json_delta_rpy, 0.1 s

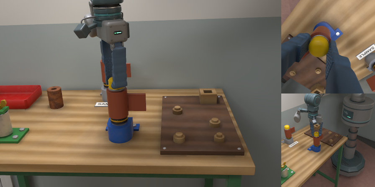R 742 192 143, 0 0 -100, 70 -71 0, 35. Camera 424 831 399, 33 -86 -39, -94 -34 -5

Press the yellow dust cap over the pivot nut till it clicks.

{"arm": {"position": {"x": -0.4, "y": -0.3, "z": 0.3}, "grip": 0.62}}
